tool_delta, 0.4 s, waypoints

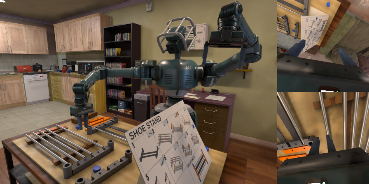R -297 354 796, 0 100 0, -59 0 -81, 23. L 313 16 604, -21 94 -26, 88 7 -46, 110. Base. Camera 436, 0 20 98, 100 0 0

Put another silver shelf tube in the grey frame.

R458520521500500500500 L500500500 B500500500
